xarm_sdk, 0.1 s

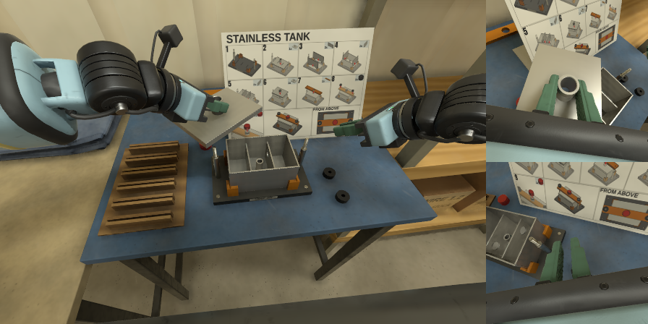R 520 -262 150, 63 37 -68, 50 -87 0, 13. L 570 14 200, 54 -61 -58, -75 -66 0, 26. Base. Head -5 50. Camera 180 -7 466, 64 -6 -77, -9 -100 0
right.set_servo_cartesian([520.1, -262.1, 150.3, 180.0, -47.0, 30.1])
right.set_gripper_position(97)
left.set_servo_cartesian([569.5, 14.3, 199.7, -179.8, -54.5, -48.6])
left.set_gripper_position(197)
base.move(0.0, 0.0, 0.0)
head.move(-5.1, 50.0)

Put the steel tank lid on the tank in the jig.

right.set_servo_cartesian([519.8, -262.2, 150.6, 180.0, -47.0, 30.1])
left.set_servo_cartesian([556.7, -8.5, 209.6, -180.4, -54.9, -57.6])
left.set_gripper_position(1)
base.move(0.0, -0.1, 0.0)
